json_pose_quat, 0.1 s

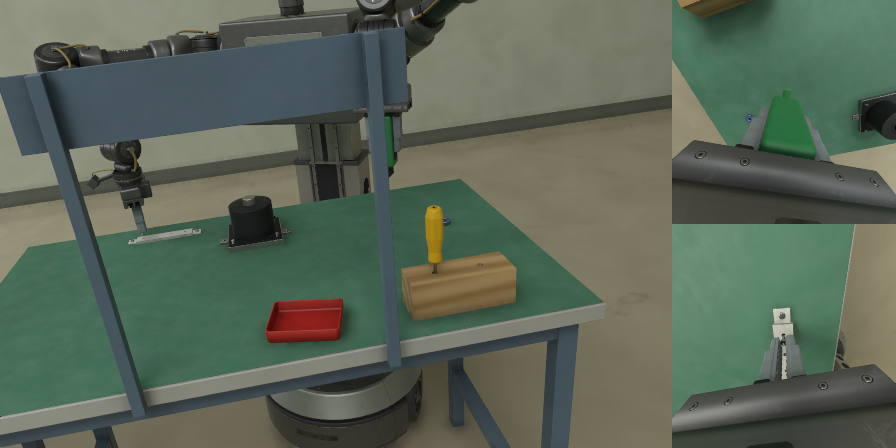R 425 -326 39, 0 0 -100, -80 -61 0, 8. L 395 317 242, 0 0 -100, 0 -100 0, 42. Base. Camera 1483 615 575, -85 -33 -41, -32 94 -10
{"right": {"position": [0.425, -0.326, 0.039], "rotation": [0.001, 0.896, -0.444, 0.001], "gripper": 0.008}, "left": {"position": [0.395, 0.317, 0.242], "rotation": [0.002, 1.000, 0.000, -0.001], "gripper": 0.042}, "base": [0.000, 0.000, 0.000]}

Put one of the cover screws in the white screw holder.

{"right": {"position": [0.424, -0.325, 0.033], "gripper": 0.000}, "left": {"position": [0.395, 0.317, 0.243], "gripper": 0.030}}
